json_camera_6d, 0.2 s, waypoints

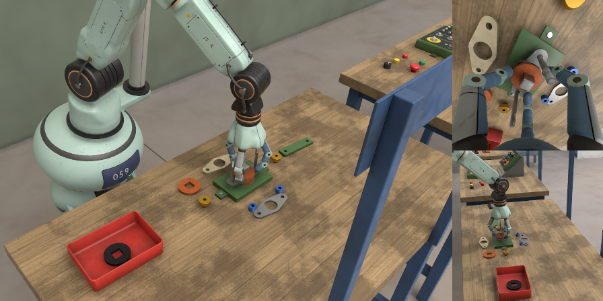R 47 46 1152, -3 79 61, 67 47 -57, 57, tips 0 -36 147, 31 18 147, -31 18 146. Base. Camera 791, 5 -79 -61
{"arm": {"position": [0.047, 0.046, 1.152], "rotation": [0.740, -0.393, 0.546, 0.672, 0.468, -0.573], "gripper": 0.057, "thumb": [0.000, -0.036, 0.147], "index": [0.031, 0.018, 0.147], "middle": [-0.031, 0.018, 0.146]}, "base": [0.000, 0.000, 0.000]}

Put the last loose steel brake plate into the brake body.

{"arm": {"position": [0.048, 0.034, 1.143], "rotation": [0.740, -0.393, 0.546, 0.672, 0.468, -0.574], "gripper": 0.065, "thumb": [0.000, -0.041, 0.147], "index": [0.035, 0.020, 0.147], "middle": [-0.035, 0.021, 0.146]}, "base": [0.000, 0.000, 0.000]}
